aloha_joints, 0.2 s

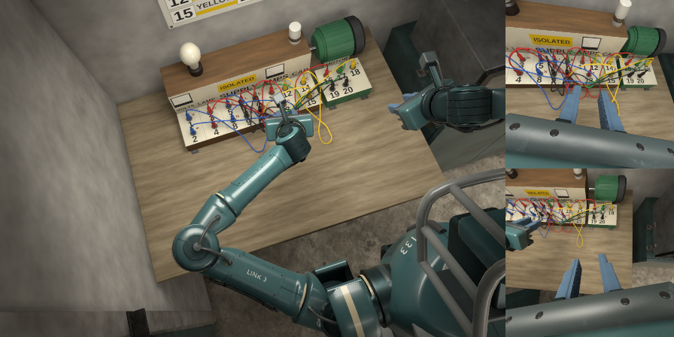R joints 149 25 -105 109 -67 76 63, 400 -41 1260, 53 8 -84, 26 -96 8, 28. L joints 118 51 -113 118 -115 56 65, 537 170 1095, 69 -16 -71, -22 -98 1, 28. Torso joints 411. Base. Camera 80 329 2051, 34 -3 -94, -30 -95 -8
[2.065, 0.889, -1.971, 2.057, -2.006, 0.978, 1.137, 0.25, 2.608, 0.444, -1.831, 1.907, -1.165, 1.320, 1.107, 0.25, 0.411, 0.000, 0.000, 0.000]

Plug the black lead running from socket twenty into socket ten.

[2.065, 0.869, -1.961, 2.074, -2.015, 1.000, 1.177, 0.25, 2.607, 0.444, -1.830, 1.908, -1.165, 1.320, 1.107, 0.25, 0.411, 0.000, 0.000, 0.000]
